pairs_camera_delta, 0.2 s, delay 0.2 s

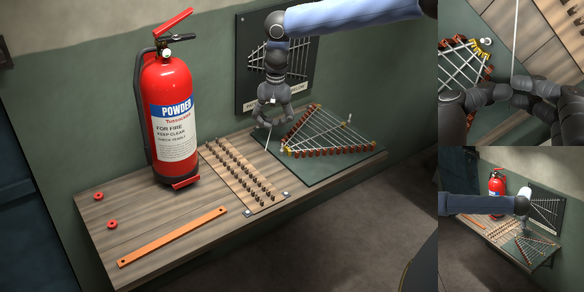R 184 -70 1414, 2 78 62, -97 -13 20, 0, tips 0 -9 158, 15 8 160, -15 8 160. Base. Camera 925, -2 -77 -63

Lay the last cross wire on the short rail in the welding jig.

position x=+58 y=-9 z=+18 rotation rx=-1.0 ry=-13.8 rz=-11.2 thumb thumb_x=+0 thumb_y=+5 thumb_z=-3 index index_x=+0 index_y=-4 index_z=-2 middle middle_x=+0 middle_y=-4 middle_z=-2 | base forward=+0 left=+0 turn_left=+0.0
